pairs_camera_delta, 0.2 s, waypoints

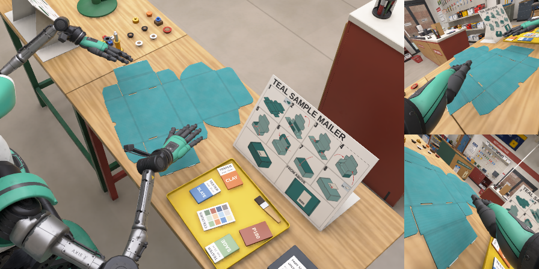R -80 63 1442, 16 35 92, 48 -84 24, 28, tips 56 104 74, 26 141 101, 4 153 102, -18 145 97, -39 121 88. L -370 -245 1618, 17 86 48, -98 17 4, 28, tips 55 -104 75, 27 -140 101, 5 -153 102, -18 -145 97, -40 -121 88. Base. Camera 2048, 0 -61 -79

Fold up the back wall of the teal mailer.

R: position x=+0 y=+0 z=+0 rotation rx=+0.0 ry=+0.0 rz=+0.0 grip=+1 thumb thumb_x=-1 thumb_y=+0 thumb_z=+0 index index_x=+1 index_y=+3 index_z=-4 middle middle_x=+0 middle_y=+0 middle_z=+0 ring ring_x=+0 ring_y=+0 ring_z=+0 little little_x=+0 little_y=+2 little_z=-2 | L: position x=+36 y=+5 z=+8 rotation rx=+2.5 ry=+1.1 rz=+2.3 grip=+1 thumb thumb_x=+0 thumb_y=+0 thumb_z=+0 index index_x=+0 index_y=-2 index_z=-4 middle middle_x=+0 middle_y=+0 middle_z=+0 ring ring_x=+1 ring_y=+1 ring_z=+1 little little_x=-1 little_y=-2 little_z=-2 | base forward=+0 left=+0 turn_left=+0.0
